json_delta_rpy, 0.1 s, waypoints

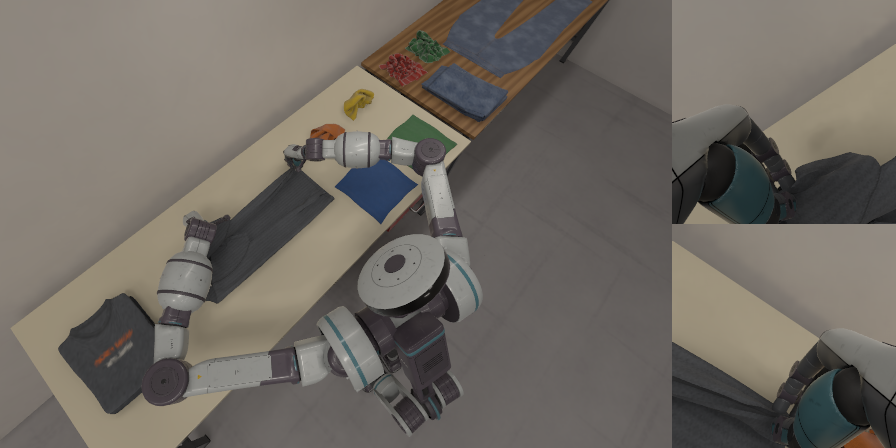R 913 -54 845, 3 1 -100, 97 26 3, 1, tips 23 50 151, 30 71 153, 6 72 153. L 772 427 926, 2 1 -100, -96 -26 -2, 0, tips 22 -50 151, 30 -70 154, 6 -68 153. Base. Camera 43 294 2178, 35 -24 -90, -53 -85 2

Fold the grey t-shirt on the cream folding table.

{"right": {"position": {"x": 6.4, "y": 1.2, "z": 4.7}, "rotation": {"roll": 0.0, "pitch": -0.1, "yaw": 0.0}, "thumb": {"thumb_x": 0.0, "thumb_y": 3.5, "thumb_z": -1.1}, "index": {"index_x": -0.1, "index_y": -3.1, "index_z": -1.0}, "middle": {"middle_x": 0.0, "middle_y": -0.8, "middle_z": -0.3}}, "left": {"position": {"x": 33.5, "y": 7.9, "z": 14.1}, "rotation": {"roll": 0.1, "pitch": -0.6, "yaw": -0.1}, "thumb": {"thumb_x": 0.2, "thumb_y": -5.9, "thumb_z": -1.9}, "index": {"index_x": -0.2, "index_y": 5.7, "index_z": -2.0}, "middle": {"middle_x": 0.0, "middle_y": 0.7, "middle_z": -0.4}}}
